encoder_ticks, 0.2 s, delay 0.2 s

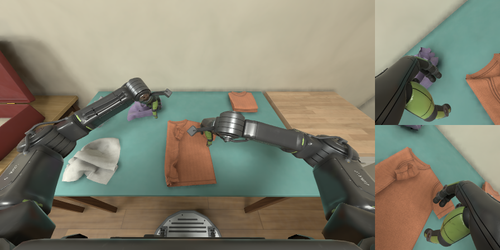R joints 63 37 -70 127 -141 92 -112, 436 -81 917, -1 0 -100, 98 18 -1, 53, tips 15 13 124, 24 80 125, 7 81 125, -10 40 66, -21 39 60. L joints 69 36 -66 92 44 -78 52, 600 162 923, -1 0 -100, -100 -1 1, 53, tips 15 -13 124, 23 -81 126, 6 -81 125, -10 -41 66, -22 -39 59. Torso joints 401. Base. Head 0 48. Camera 111 0 1368, 66 0 -75, 0 -100 0
2770,2474,1249,3493,448,3093,778,53,15,13,124,24,80,125,7,81,125,-10,40,66,-21,39,60,2832,2453,1298,3098,2553,1155,2639,53,15,-13,124,23,-81,126,6,-81,125,-10,-41,66,-22,-39,59,401,0,0,2048,2050,2593

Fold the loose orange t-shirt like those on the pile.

2770,2475,1249,3493,448,3092,777,53,15,13,124,24,81,125,7,81,125,-10,40,66,-21,40,59,2832,2453,1298,3098,2553,1155,2639,54,15,-13,124,23,-81,126,6,-81,125,-10,-41,65,-21,-40,58,401,2,0,2048,2051,2593
